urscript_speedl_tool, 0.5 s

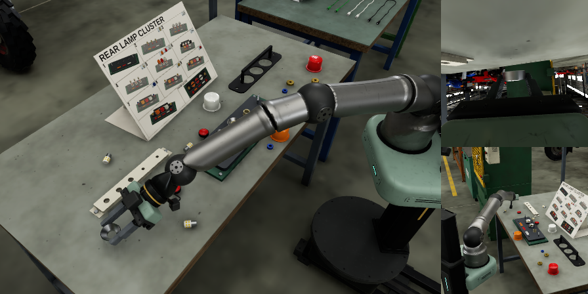R -259 754 435, -75 45 -48, 55 1 -84, 46. Base. Camera 810, 0 73 69, 100 -1 0

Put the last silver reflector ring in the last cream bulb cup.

speedl(in_tool([0.018, -0.066, -0.199, -0.40, 0.00, -0.19]), a=5)
rq_move(170)
set_base([0.000, 0.000, 0.000])
